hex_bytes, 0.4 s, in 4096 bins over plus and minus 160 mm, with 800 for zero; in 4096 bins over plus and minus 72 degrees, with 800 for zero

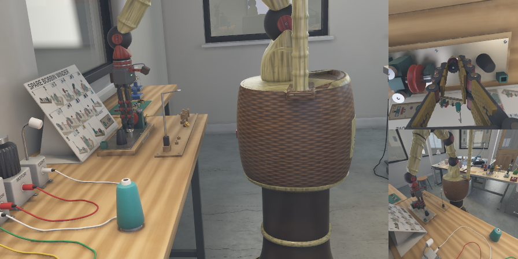R -258 378 1529, 0 100 0, -19 0 -98, 19. Base. Camera 471, -2 28 96, 100 7 0

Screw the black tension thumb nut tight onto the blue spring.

7FA803802801801D57E9A800800800
